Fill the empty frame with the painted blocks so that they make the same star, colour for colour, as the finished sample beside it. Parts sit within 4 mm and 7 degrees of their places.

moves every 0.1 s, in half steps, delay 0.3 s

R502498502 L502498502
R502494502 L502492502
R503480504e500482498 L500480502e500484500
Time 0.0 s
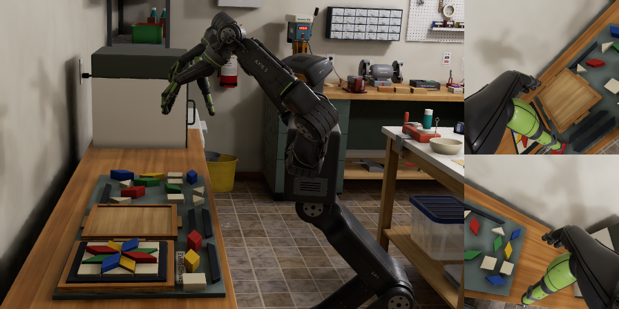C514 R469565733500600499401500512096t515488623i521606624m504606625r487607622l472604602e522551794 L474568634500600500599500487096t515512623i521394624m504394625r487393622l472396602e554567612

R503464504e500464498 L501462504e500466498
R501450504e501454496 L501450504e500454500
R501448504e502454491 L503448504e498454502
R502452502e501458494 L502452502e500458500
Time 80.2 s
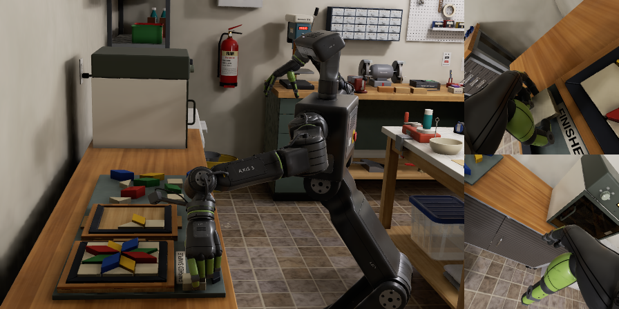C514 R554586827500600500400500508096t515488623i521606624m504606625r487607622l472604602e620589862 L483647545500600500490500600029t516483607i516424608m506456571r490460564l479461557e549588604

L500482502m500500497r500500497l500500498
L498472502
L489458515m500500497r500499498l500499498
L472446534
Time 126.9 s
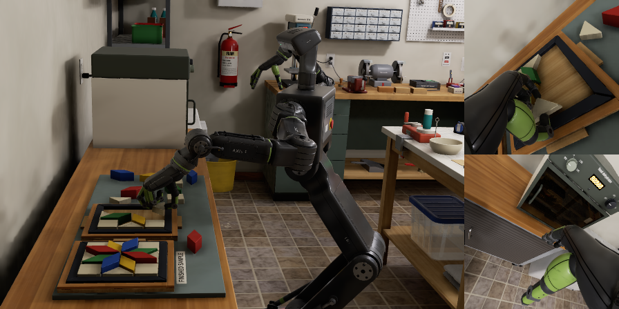C514 R543586877500600500400500507096t515488623i521606624m504606625r487607622l472604602e609590912 L454638632500600500600500508017t517476606i517431608m506456564r490458558l478459553e550600654

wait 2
L498502502504500497500
L498508502505500497500
L498510502
L498510502
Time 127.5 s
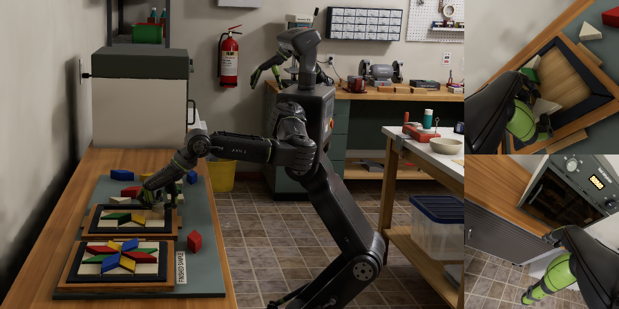C514 R543586877500600500400500507096t515488623i521606624m504606625r487607622l472604602e609590912 L454638633500600500600500508017t517476606i517431608m506456564r490458558l478459553e549600654

L500508502
L500508502
L500508502
L498508502
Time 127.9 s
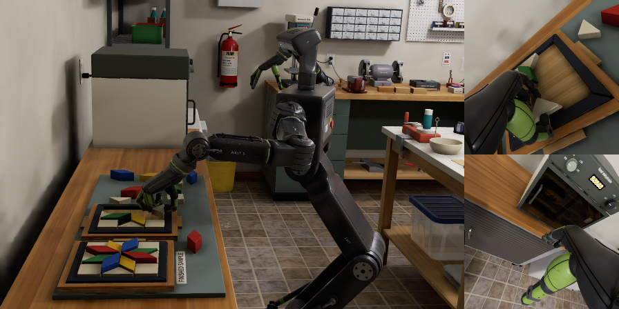C514 R543586877500600500400500507096t515488623i521606624m504606625r487607622l472604602e609590912 L454641633501600502600499508017t517476606i517431608m506456564r490458558l478459553e549600654

L500506502
hold
L500500502
L500500502
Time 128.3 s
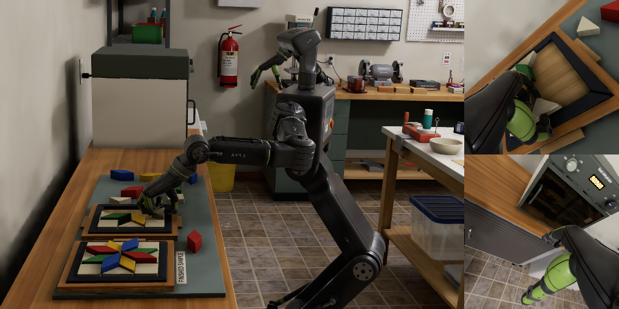C514 R543586877500600500400500507096t515488623i521606624m504606625r487607622l472604602e609590912 L454643633501600502600499508017t517476606i517431608m506456564r490458558l478459553e549600654

L500500502
hold
hold
Lt500498499i500502499
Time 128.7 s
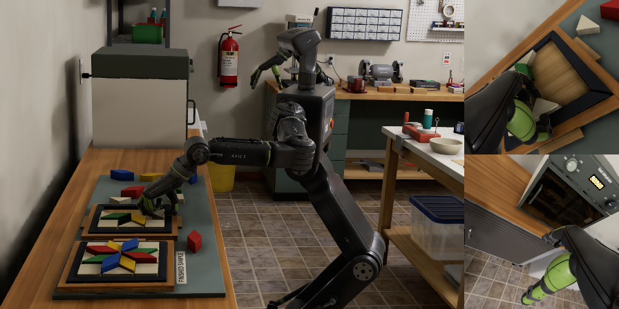C514 R543586877500600500400500507096t515488623i521606624m504606625r487607622l472604602e609590912 L454644633501600502600499508017t517476606i517431608m506456564r490458558l478459553e549600654

Lt500499500i500501500
Lt500502500i500498500
Lt500503500i500497500
hold
hold
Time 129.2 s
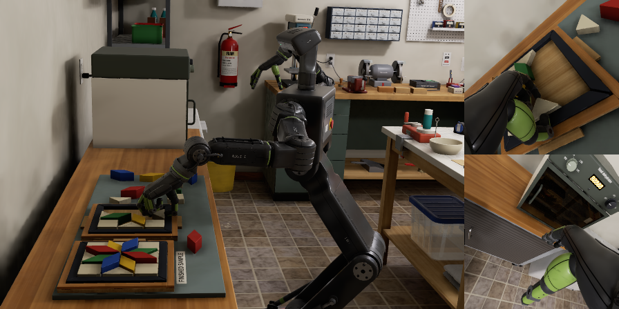C514 R543586877500600500400500507096t515488623i521606624m504606625r487607622l472604602e609590912 L454644633501600502600499508018t517476607i517430608m506456564r490458558l478459553e549600654

L498494502m500501505r500502503l500500502
L498486502m500501507r500503504l501503503
L500480512m500501507r500501506l501502504
L504476530m500500505l500500502
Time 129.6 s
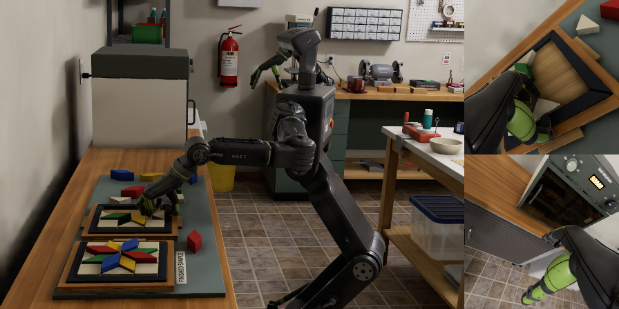C514 R543586877500600500400500507096t515488623i521606624m504606625r487607622l472604602e609590912 L454644633501600502600499508022t517478606i517428608m506456565r490458558l478459553e549600654

L510480557r500499503l500500502
L514486589498498500500i499500500r500500502l500500502e531504502
L520492616498496500500r500500502l501501502e535506503
L523494632498494500500l500500502e529498502
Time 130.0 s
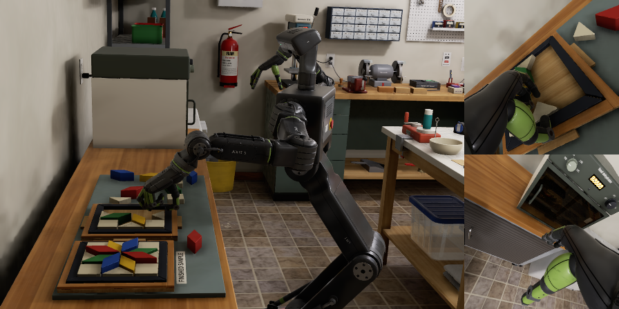C514 R543586877500600500400500507096t515488623i521606624m504606625r487607622l472604602e609590912 L455640637501600502600499508021t517478606i517428608m506457573r490460564l478460557e550600654

L523500632498494500500e516494501
L519506621500496502500e506498501
L515512593
L508516560502498500500
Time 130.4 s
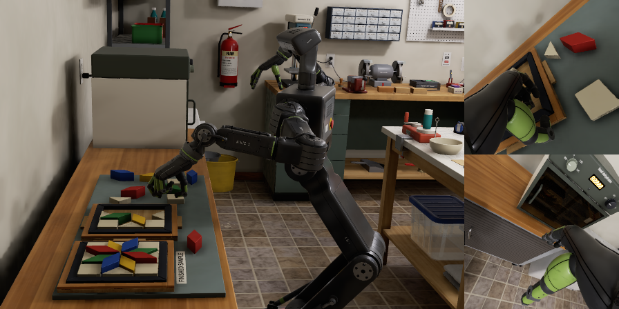C514 R543586877500600500400500507096t515488623i521606624m504606625r487607622l472604602e609590912 L459639662501600500599499512022t517478606i517428608m506457574r490460566l479461559e557600654

L505520532
hold
hold
hold
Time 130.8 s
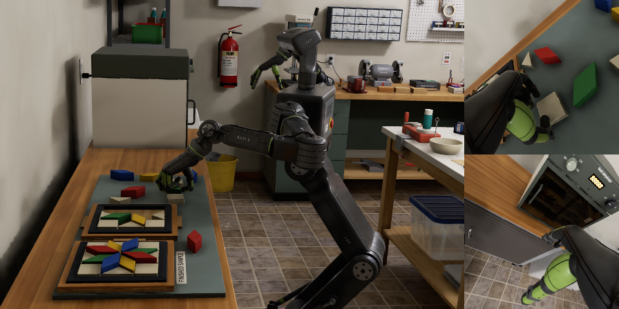C514 R543586877500600500400500507096t515488623i521606624m504606625r487607622l472604602e609590912 L462642679500600500599500514022t517478606i517428608m506457574r490460566l478461560e557599654

hold
hold
L498500500
L498500498
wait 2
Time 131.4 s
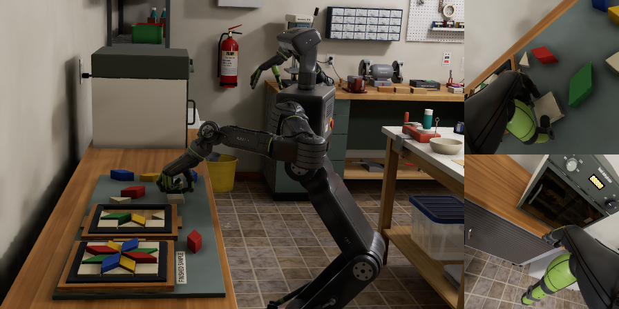C514 R543586877500600500400500507096t515488623i521606624m504606625r487607622l472604602e609590912 L462642679500600501599500514022t517478606i517428608m506457574r490460566l478461560e557599654

hold
L498502502t498507502i499493501
L498508502
L498510502498502500500t499505501
L500510502
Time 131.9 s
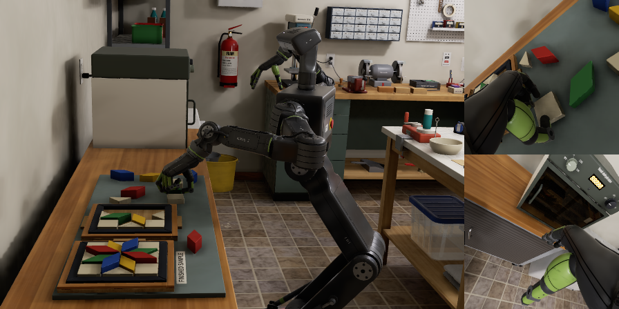C514 R543586877500600500400500507096t515488623i521606624m504606625r487607622l472604602e609590912 L462643679500600501599500514022t517479607i517427608m506457574r490460566l478461560e557599654

L500510502
L500508500
L498508500
L498508500
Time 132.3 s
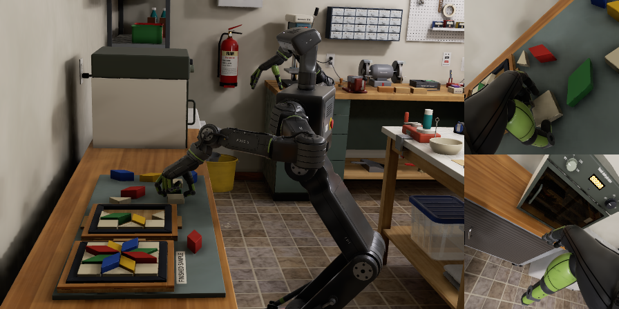C514 R543586877500600500400500507096t515488623i521606624m504606625r487607622l472604602e609590912 L462645679500600500599500513032t516485608i516421609m506457574r490460566l478461560e557599654

L498506502
hold
hold
hold
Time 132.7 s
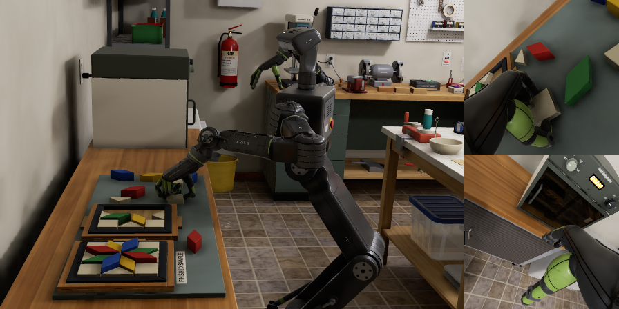C514 R543586877500600500400500507096t515488623i521606624m504606625r487607622l472604602e609590912 L462647679500600500599500513032t516485608i516421609m506457574r490460566l478461560e557599654

Lt501496499i501505499
hold
Lt500498500i500499500
Li500501500r500500499
Lt499496500i500504499m500500497r500500497l501500497
Lt500494499i501507498
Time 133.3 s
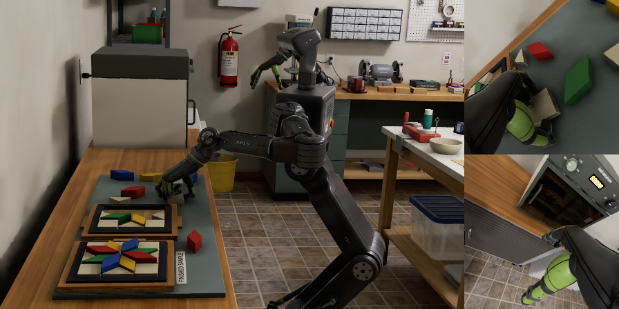C514 R543586877500600500400500507096t515488623i521606624m504606625r487607622l472604602e609590912 L462647679500600500599500513029t516484608i516422608m506457574r490460566l478461560e557599654

Lm500500497r500500497
Lt501494498i501506498m500500497r500500497l501500497
L500496500m500500497r500500497
L500494500m500500497r500500497
L498486500m500500497r500500497l500500498
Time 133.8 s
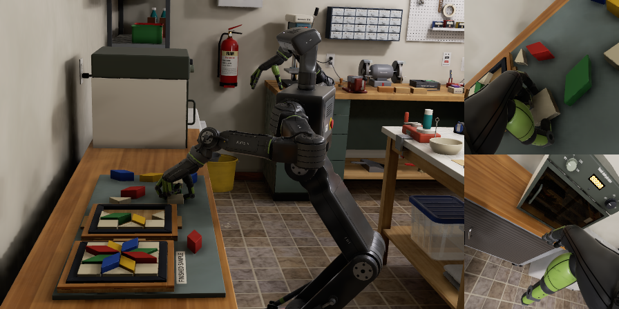C514 R543586877500600500400500507096t515488623i521606624m504606625r487607622l472604602e609590912 L462647679500600500599500513028t516483608i516423608m506457571r490460563l479461557e557599654

L498476498
L492464483m500500497r499499498l500499498e494508501
L483454459500502500500
L471460430500504500500
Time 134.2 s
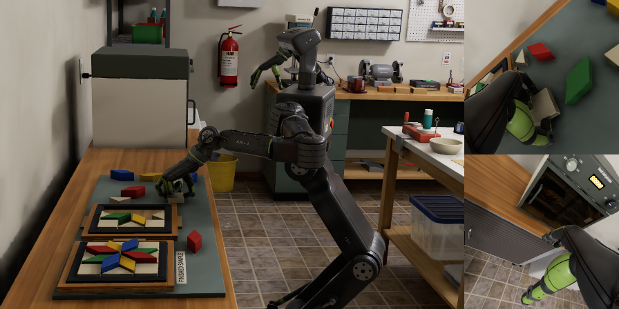C514 R543586877500600500400500507096t515488623i521606624m504606625r487607622l472604602e609590912 L462646679500600500599500513028t516483607i516423608m506457567r491460559l479461554e557599654

L464478405500504498500m500499499r500499499l500499499
L461492398500504498500e473498497
L465500407500504500500e469502498
L471504428m500499499r500498499l500499499e473506499
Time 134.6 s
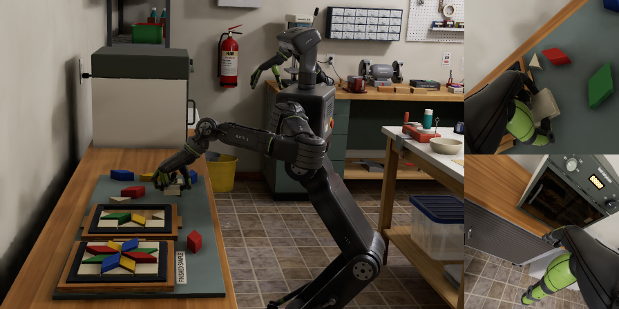C514 R543586877500600500400500507096t515488623i521606624m504606625r487607622l472604602e609589912 L459637671500600500599500512028t516483607i516423608m506457564r490460558l479460552e556599654

L482508453498502500500e482500500
L491508475
hold
hold
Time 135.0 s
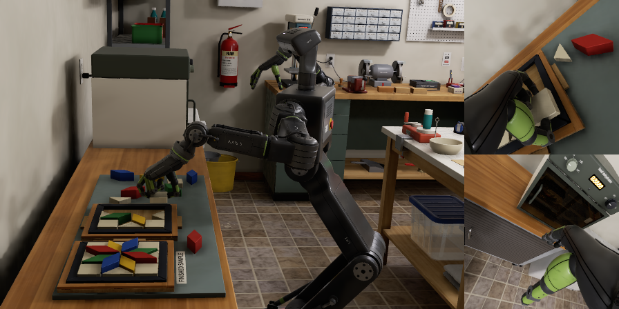C514 R543586877500600500400500507096t515488623i521606624m504606625r487607622l472604602e609590912 L452637651500600501600499509029t516483607i516423608m506455563r490458556l478459551e550599653

hold
hold
hold
hold
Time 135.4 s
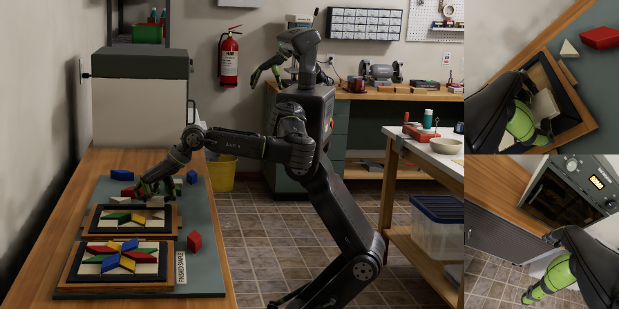C514 R543586877500600500400500507096t515488623i521606624m504606625r487607622l472604602e609590912 L451638647501600500600499508029t516483607i516423608m506455563r490457556l478458551e549599653

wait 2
L500504502
L500510502
L500512502
L500510502
L500510502
L498510502
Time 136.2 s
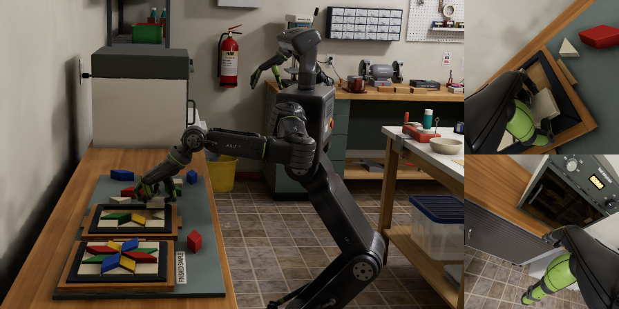C514 R543586877500600500400500507096t515488623i521606624m504606625r487607622l472604602e609590912 L451639647500600500600500508029t516483607i516423608m506455563r490457556l478458551e549599653

L498510502
L498508502
L500506502
L501502504
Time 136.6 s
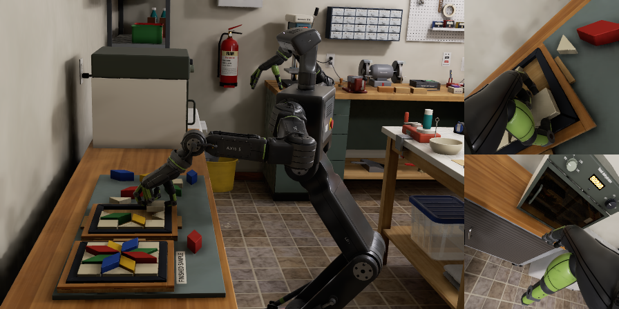C514 R543586877500600500400500507096t515488623i521606624m504606625r487607622l472604602e609590912 L451642647500600500600500508029t516483607i516423608m506455563r490457556l478458551e550599653

L501502504
hold
L500502502
hold
